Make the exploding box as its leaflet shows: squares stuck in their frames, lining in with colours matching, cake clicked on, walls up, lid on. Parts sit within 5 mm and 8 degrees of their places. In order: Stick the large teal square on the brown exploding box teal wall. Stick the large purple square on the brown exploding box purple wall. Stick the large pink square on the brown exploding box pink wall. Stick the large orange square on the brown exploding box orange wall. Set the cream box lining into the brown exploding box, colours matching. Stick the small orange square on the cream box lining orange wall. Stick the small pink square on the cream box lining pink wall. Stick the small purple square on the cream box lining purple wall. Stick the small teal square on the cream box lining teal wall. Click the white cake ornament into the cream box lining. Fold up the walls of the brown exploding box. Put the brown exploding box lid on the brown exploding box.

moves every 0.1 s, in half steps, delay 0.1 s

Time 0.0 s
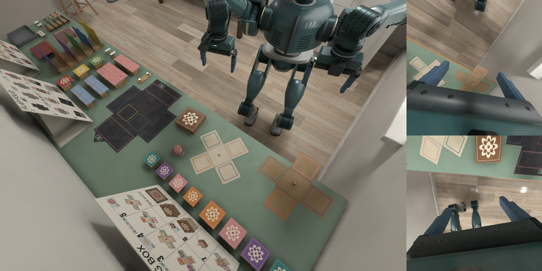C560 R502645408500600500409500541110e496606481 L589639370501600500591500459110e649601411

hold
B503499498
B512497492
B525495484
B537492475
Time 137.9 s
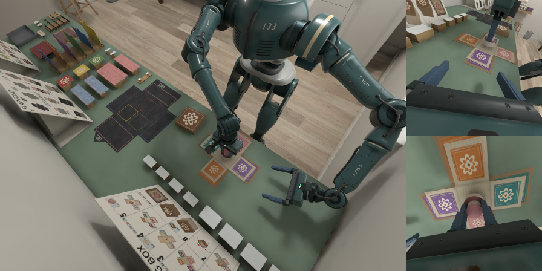C560 R507699338500600500423500564032e482622405 L544697307416538540543500590110e630639337

R498516499
R500516500
R500514500
R500518500
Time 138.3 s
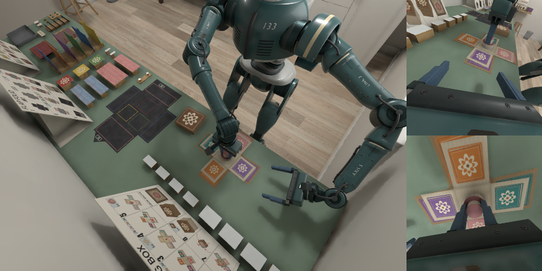C560 R506702338500600500423500564032e482625405 L544697308416538540543500590110e630639337

R500522500
R502524501e501524498
R500526500e498530499
R500526500
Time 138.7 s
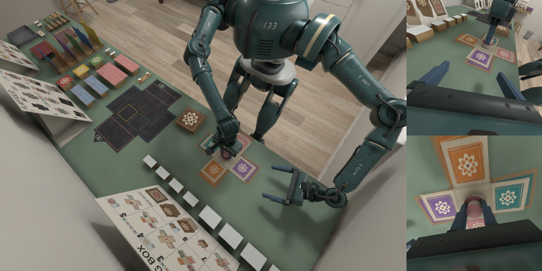C560 R506702338499600500423500564032e482626405 L545697308416538540543501590110e630639337

hold
hold
R500520500
R500510500
R500498500
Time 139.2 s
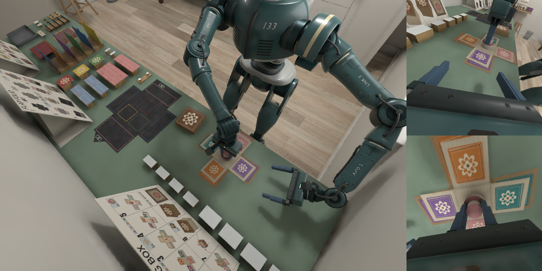C560 R506702338499600500423500564032e482627405 L545697308416538540543501590110e630639337

R500482500
R500458500
R500440500
R500426500 L492498504501502503500
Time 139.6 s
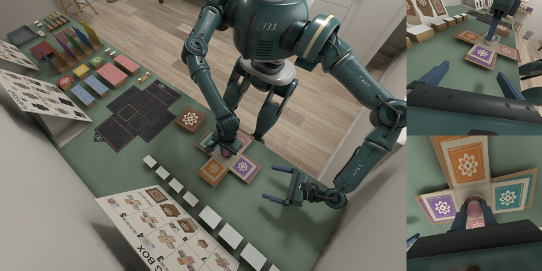C560 R506696338500600500423500564032e481624406 L544697307416538540543500590110e630639337

R500420500 L483498507504504506500
R498424499 L468494515507508511500
R500440500 L455492523512510516500
R500460500 L440490529515514519500
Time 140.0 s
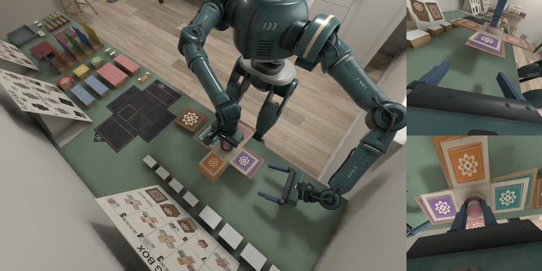C560 R506680338500600500423500564032e479615407 L539696310416531545547500588110e627641336

R500476500 L431486532516516522500
L426484535515518526500
R500498500 L425484537515516526500
L421486542514514521500
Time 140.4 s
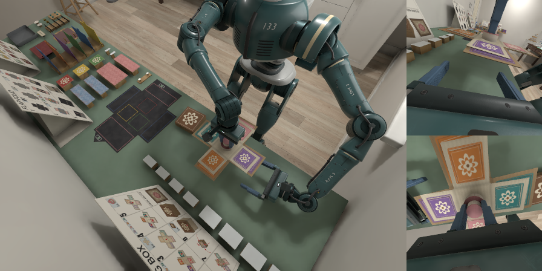C560 R506676338500600500423500564032e479612407 L525693317419511558558499582110e616649333

L419488547512512516500e438526497
R500500500 L430492549507508511500e454516498
L442496544e473510500
L460500533
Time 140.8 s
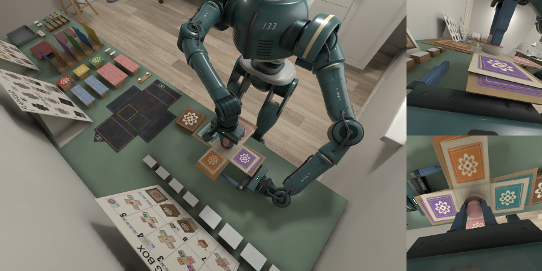C560 R506676338500600500423500564032e479612407 L509691326423498564564500577110e603655332

L477500520
L489500509
L497500503502500501500
L500500500
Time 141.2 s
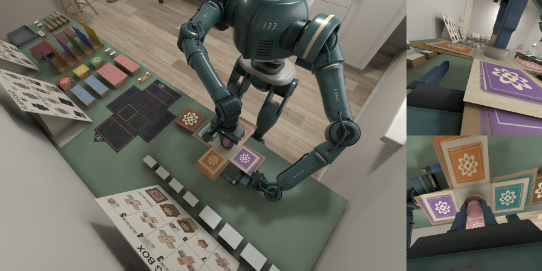C560 R506676338500600500423500564032e479612407 L504691330423498564564500577110e601656333

hold
hold
R500506500 L506494502494500504500
R500514500 L510490503489502509500
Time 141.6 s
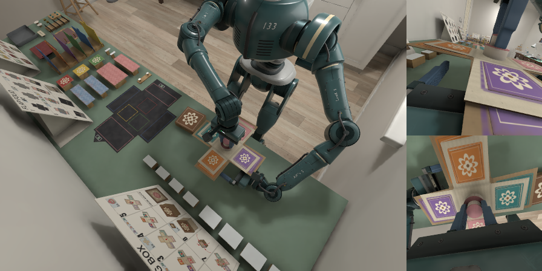C560 R506676338500600500423500564032e479612407 L505691330423497564564500577110e601656333

R500518500 L508490502486502512500
R500518500 L503494503483502513500
R500514500 L504496506483500513500
R500512500 L508496509486500512500
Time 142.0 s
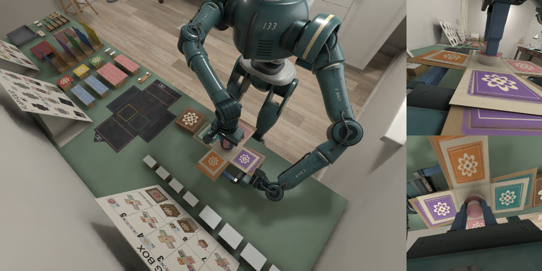C560 R506679338500600500423500564032e479614407 L506689331424498565564514575110e603656333

R500510500 L511498512489500509500
R498510499 L513498517491500508500
R498506499 L513498519
R496504499 L515500518
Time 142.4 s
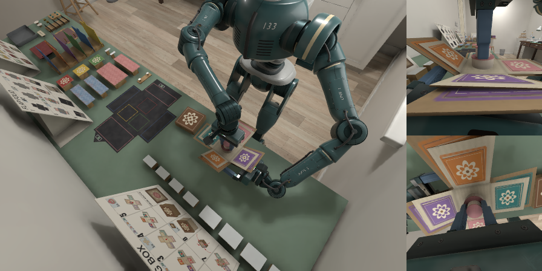C560 R507681338500600500423500564032e479615407 L508688334424498565562524574110e606656333

L513502517503502497500
R497502497 L512502514508502494500
R499504497 L507502511509500492500
R498508499 L504504508509500492500
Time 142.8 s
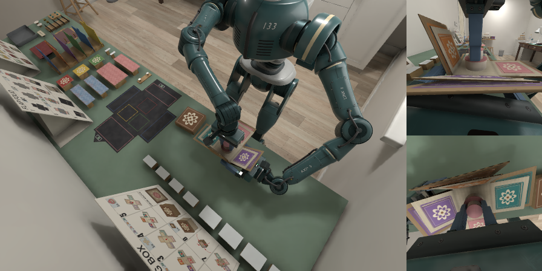C560 R507682338501600500423500564032e479616407 L511688336424497565563520575110e610655334

R498510499 L500504506506502494500
R497514497 L498502508506502496500
R497518497 L496500507504502495500
R499522497 L493498508504502495500
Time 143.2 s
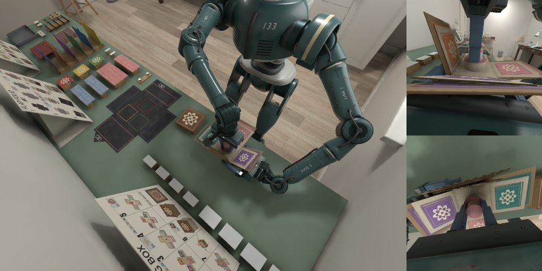C560 R506684338501600501423500564032e479617407 L511690337424498564564514576110e610655334

R499528497 L491496510506500496500
R501536498 L486496512509500492500
R501542496 L481496513508500488500e492490493
R505544497 L475498513507498485500e489486490
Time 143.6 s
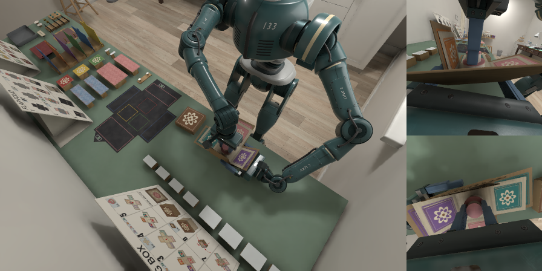C560 R505688338501600501423500563032e479619406 L510692339424502565565509576110e610655334

R511546499 L471504512506498483500e486488491
R516542503 L470514509500496481500e485494493
R513540504 L472518510495496482500
R517538506 L469516511492496485500
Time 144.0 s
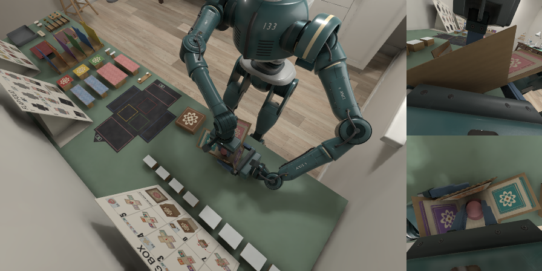C560 R504695337499600499423500564032e479623406 L507696341425511565566501575110e608653333

R520540504 L470518509492496487500
R518546502 L465518505493496489500
R517548499 L463512503
R516550501 L463502503
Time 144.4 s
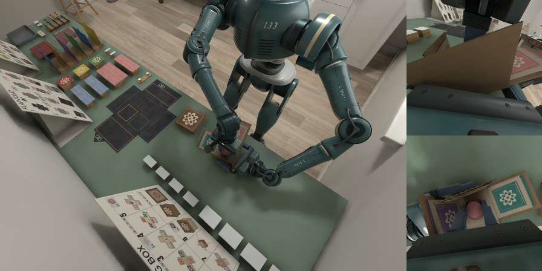C560 R505697338496600501423497564032e481624405 L507701343427520565567502574110e607652332

R515550501
R513552500 L468492502503494497490
L468490502504496495490
R513550500 L468490500506496496490
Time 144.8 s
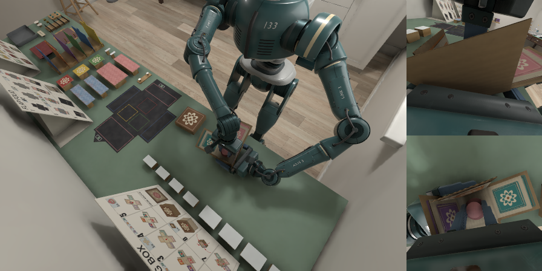C560 R505697338496600501423496564032e482625405 L506702344426521564566503575107e606653332

L467490498506494496490
L469490498506494496490
L469488498506494496490
hold
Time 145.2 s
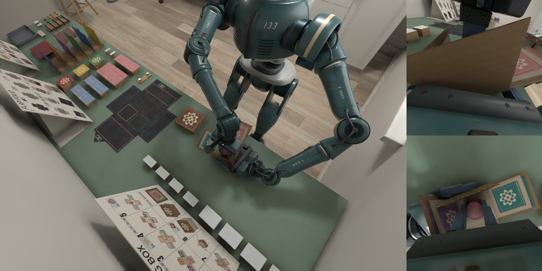C560 R505697338496600501423496564032e482625405 L506702344427521565567503575106e606653332

hold
R513544500 L471490499506494496510
R511536499 L475490498
R509526499 L483492501
R506518500 L489494501
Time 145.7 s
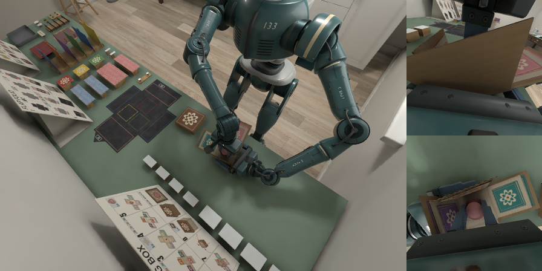C560 R504697338497600501423496563032e482625405 L506702344426521564566503575110e606653332

R506510500 L494496500
R504506499 L498498499
R505504497 L502500501
R505502497 L504500499
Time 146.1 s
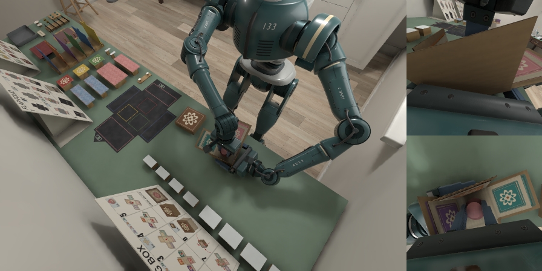C560 R504697338498600500423498564032e480624406 L506702344426521564565501576110e607653332

L508500496
R501502498 L511500491
L521500480
L533502471
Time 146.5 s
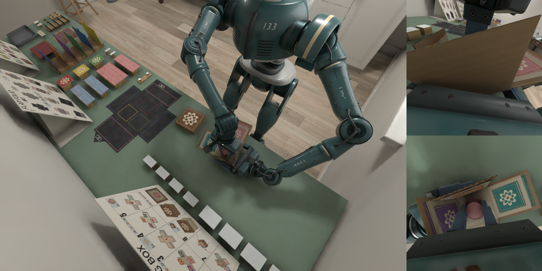C560 R505697338500600500423500564032e480624406 L507701343425521563565500576110e608653332

L538502466
L541500463
L545500460498498499500
L545500458497496497500
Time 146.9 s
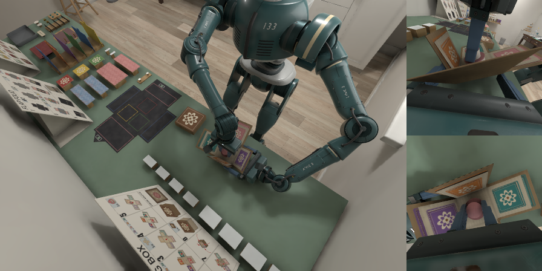C560 R505697338500600500423500564032e480624406 L515701336425521563565500576110e612651333

L548500455497490495500e528480503
L552498450496486492500e533472502
L556496444494484492500
L556494443492482491500
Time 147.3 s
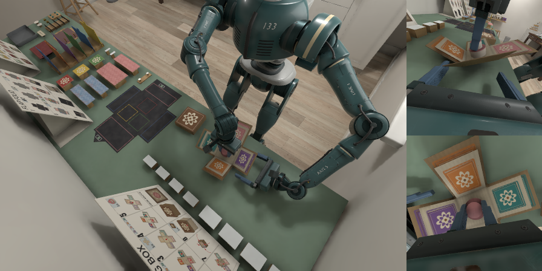C560 R505697338500600500423500564032e480624406 L526701326422525558559499580110e618647334

L558490445493482489500
L556486449495484490500
L548486455494486492500
L539488464496488494500
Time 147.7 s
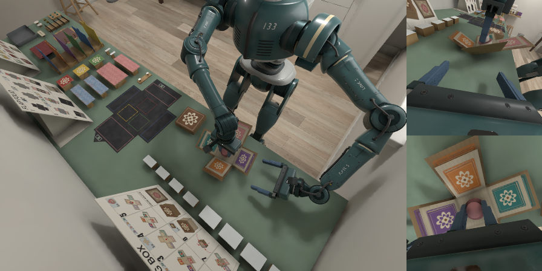C560 R505697338500600500423500564032e480624406 L538699314418533546549500587110e627641336

L526492477497492495500
L515494486499494497500
L506498494
hold
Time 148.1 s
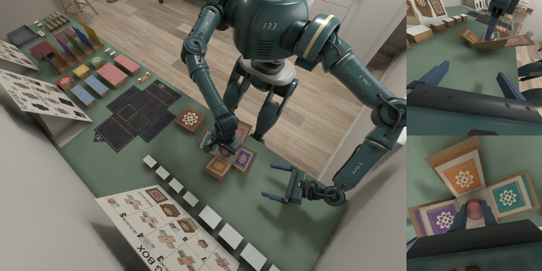C560 R505697338500600500423500564032e480624406 L544697309416537539542500591110e631638338

hold
hold
hold
R500498500497502503500
R500494500492504506500e492476504
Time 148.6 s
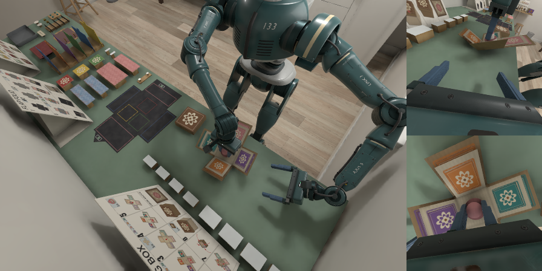C560 R505697338499600500423500564032e480624406 L544697309416537539542500591110e631638338

R501496498486506512500
R501504498480508517500
R503512499477508520500e494482504 L500500500
R503512499477510520500e497494501
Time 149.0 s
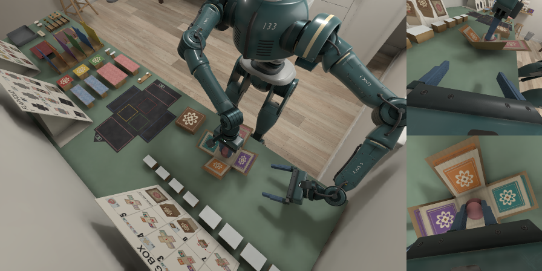C560 R505697337489599488427500568032e479619407 L544697309416537539542500591110e631638338

R503512499477510520500e500502500
R503512499479508519500e503512497
R503512499483506513500e503514497
R503510499488504511500e505510497
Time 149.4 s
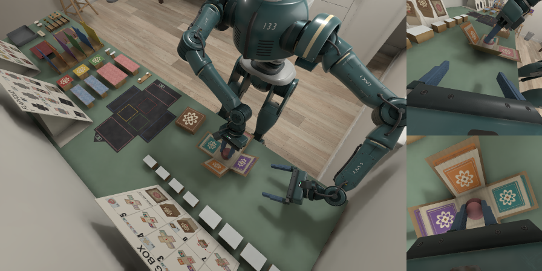C560 R505700337473593473431501573032e478619407 L544697309416537539542500591110e631638338

R502508501494502506500e503514497
R500506500497502501512e498514499
R498504499e496512501
hold
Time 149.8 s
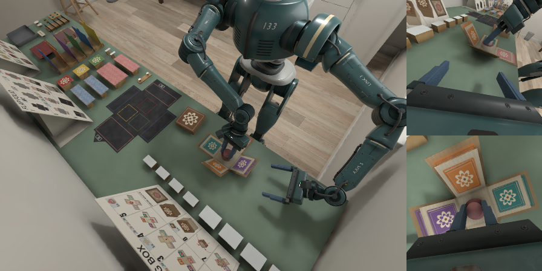C560 R505701337469590470433502574038e479621406 L544697309416537539542500591110e631638338

hold
hold
R499502502505498497500
R501502503508496494500
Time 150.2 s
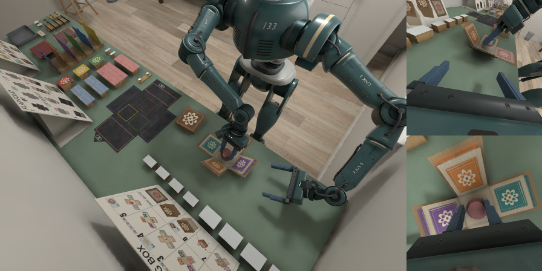C560 R505701337470590470433502574044e478622406 L544697309416537539542500591110e631638338

R503500503513494487500
R505498504519492481500
R503498503524490478500
R503498503526490477500
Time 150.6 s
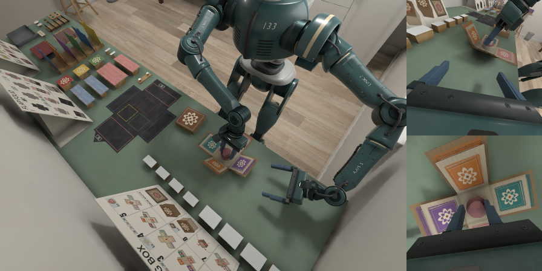C560 R506701337481596480429501571044e477624407 L544697309416537539542500591110e631638338

R503498503526490479500
R502500501523490480500
R500500500518494485500
R499500502509496490500
